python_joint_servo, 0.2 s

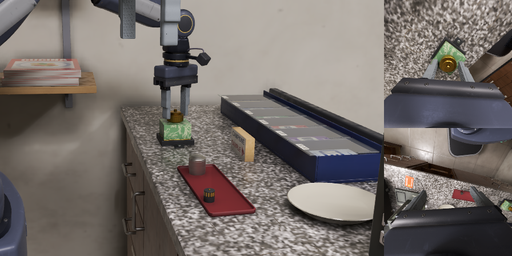R joints 6 -11 15 99 -17 94 8, 306 -267 309, 0 0 -100, 0 100 0, 110. L joints -15 54 -25 57 0 71 103, 622 202 77, 0 0 -100, -97 -23 0, 51. Torso joints 524. Camera 10 -859 348, 51 82 -25, 85 -52 3
right.servo_j([0.103, -0.195, 0.258, 1.733, -0.297, 1.646, 0.137])
right.gripper.move(0.110)
left.servo_j([-0.266, 0.950, -0.439, 1.003, -0.001, 1.232, 1.806])
left.gripper.move(0.051)
torso.move(0.524)

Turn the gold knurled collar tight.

left.servo_j([-0.267, 0.949, -0.439, 1.007, -0.002, 1.230, 1.805])
left.gripper.move(0.034)
